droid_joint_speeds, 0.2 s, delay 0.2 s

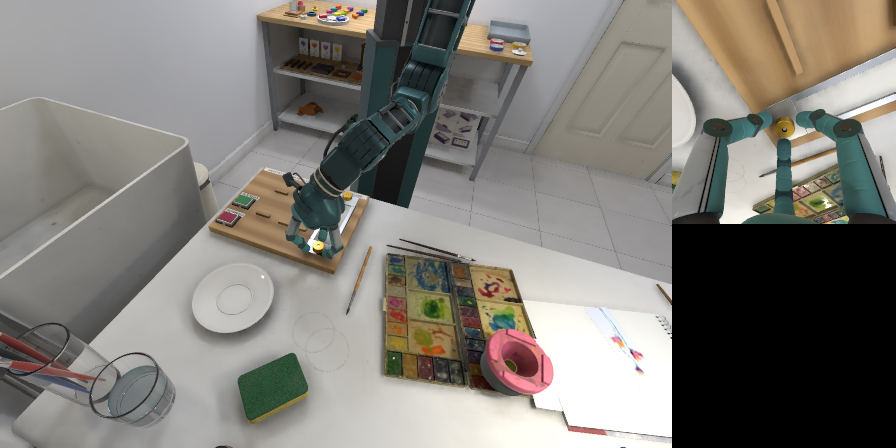R joints 42 15 81 -30 -69 -130, 370 -329 43, -1 0 -100, -5 100 0, 34, tips 0 -25 152, 22 13 152, -22 13 152. Torso joints 718. Base. Camera 780 -392 539, -67 16 -72, 18 98 5

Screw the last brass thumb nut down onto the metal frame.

[0.01, 0.00, -0.01, 0.00, 0.01, 0.00, 0.86, 0.000, 0.015, 0.000, 0.009, 0.004, 0.000, 0.000, 0.000, 0.000, 0.000, 0.000, 0.000, 0.00]
